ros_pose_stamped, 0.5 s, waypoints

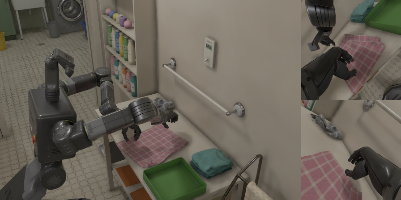R 650 -12 815, 33 15 -93, 71 60 35, 29, tips 15 25 125, 21 69 125, 4 69 125, -12 69 122, -28 71 109. L 403 -50 821, 0 0 -100, -96 28 0, 29, tips 15 -25 124, 21 -68 125, 4 -70 125, -13 -69 122, -28 -71 109. Base. Camera -72 -1310 1841, 37 78 -50, 90 -44 -2
right_pose: {position: {x: 0.6495, y: -0.0124, z: 0.8153}, orientation: {x: 0.421, y: 0.888, z: 0.142, w: 0.119}}
right_gripper: {position: 0.0289}
right_thumb: {thumb_x: 0.0152, thumb_y: 0.0249, thumb_z: 0.1246}
right_index: {index_x: 0.0211, index_y: 0.0687, index_z: 0.1254}
right_middle: {middle_x: 0.0041, middle_y: 0.0689, middle_z: 0.1253}
right_ring: {ring_x: -0.0125, ring_y: 0.0692, ring_z: 0.1215}
right_little: {little_x: -0.0280, little_y: 0.0713, little_z: 0.1090}
left_pose: {position: {x: 0.4028, y: -0.0505, z: 0.8210}, orientation: {x: -0.600, y: 0.800, z: -0.001, w: 0.001}}
left_gripper: {position: 0.0291}
left_thumb: {thumb_x: 0.0152, thumb_y: -0.0249, thumb_z: 0.1240}
left_index: {index_x: 0.0208, index_y: -0.0684, index_z: 0.1253}
left_middle: {middle_x: 0.0041, middle_y: -0.0696, middle_z: 0.1251}
left_ring: {ring_x: -0.0126, ring_y: -0.0694, ring_z: 0.1218}
left_little: {little_x: -0.0280, little_y: -0.0713, little_z: 0.1092}
base: {forward: 0.0000, left: 0.0000, turn_left: 0.000}

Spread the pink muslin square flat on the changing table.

right_pose: {position: {x: 0.6328, y: 0.0819, z: 0.7918}, orientation: {x: 0.632, y: 0.775, z: -0.001, w: 0.001}}
right_gripper: {position: 0.0260}
right_thumb: {thumb_x: 0.0152, thumb_y: 0.0265, thumb_z: 0.1246}
right_index: {index_x: 0.0211, index_y: 0.0677, index_z: 0.1254}
right_middle: {middle_x: 0.0041, middle_y: 0.0679, middle_z: 0.1253}
right_ring: {ring_x: -0.0125, ring_y: 0.0686, ring_z: 0.1216}
right_little: {little_x: -0.0279, little_y: 0.0706, little_z: 0.1090}
left_pose: {position: {x: 0.3818, y: 0.0413, z: 0.7913}, orientation: {x: -0.752, y: 0.659, z: 0.000, w: 0.000}}
left_gripper: {position: 0.0273}
left_thumb: {thumb_x: 0.0152, thumb_y: -0.0267, thumb_z: 0.1240}
left_index: {index_x: 0.0209, index_y: -0.0677, index_z: 0.1252}
left_middle: {middle_x: 0.0041, middle_y: -0.0672, middle_z: 0.1251}
left_ring: {ring_x: -0.0126, ring_y: -0.0681, ring_z: 0.1218}
left_little: {little_x: -0.0280, little_y: -0.0702, little_z: 0.1092}
base: {forward: 0.0001, left: 0.0002, turn_left: 0.000}
